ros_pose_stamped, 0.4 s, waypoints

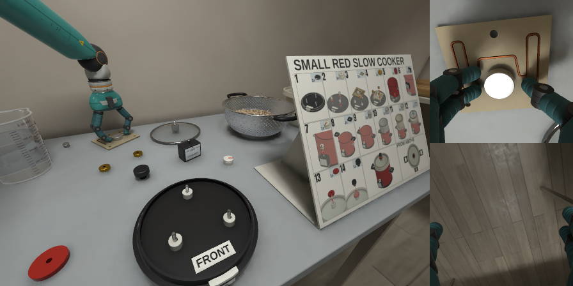R 440 -375 299, 0 0 -100, 71 71 0, 126, tips 0 -75 146, 12 74 147, -12 74 147. L 403 632 22, 0 -1 -100, 100 -8 0, 44, tips 0 31 146, 12 -30 146, -12 -30 146. Base. Head 36 29. Camera 181 53 273, 71 51 -48, 59 -81 0
right_pose: {position: {x: 0.4399, y: -0.3753, z: 0.2995}, orientation: {x: -0.384, y: -0.923, z: 0.001, w: 0.001}}
right_gripper: {position: 0.1261}
right_thumb: {thumb_x: 0.0000, thumb_y: -0.0749, thumb_z: 0.1456}
right_index: {index_x: 0.0115, index_y: 0.0736, index_z: 0.1467}
right_middle: {middle_x: -0.0115, middle_y: 0.0736, middle_z: 0.1467}
left_pose: {position: {x: 0.4027, y: 0.6316, z: 0.0216}, orientation: {x: 0.734, y: 0.680, z: -0.004, w: 0.003}}
left_gripper: {position: 0.0437}
left_thumb: {thumb_x: 0.0000, thumb_y: 0.0309, thumb_z: 0.1455}
left_index: {index_x: 0.0115, index_y: -0.0299, index_z: 0.1464}
left_middle: {middle_x: -0.0115, middle_y: -0.0299, middle_z: 0.1464}
base: {forward: 0.0000, left: 0.0000, turn_left: 0.000}
head: {pan: 0.626, tilt: 0.505}

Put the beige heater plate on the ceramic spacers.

right_pose: {position: {x: 0.4404, y: -0.3742, z: 0.2996}, orientation: {x: -0.384, y: -0.923, z: 0.002, w: -0.002}}
left_pose: {position: {x: 0.4031, y: 0.6311, z: 0.0198}, orientation: {x: 0.732, y: 0.681, z: -0.004, w: 0.004}}
left_gripper: {position: 0.0197}
left_thumb: {thumb_x: 0.0000, thumb_y: 0.0189, thumb_z: 0.1455}
left_index: {index_x: 0.0115, index_y: -0.0180, index_z: 0.1464}
left_middle: {middle_x: -0.0115, middle_y: -0.0179, middle_z: 0.1464}
base: {forward: 0.0008, left: -0.0001, turn_left: -0.001}
head: {pan: 0.625, tilt: 0.505}
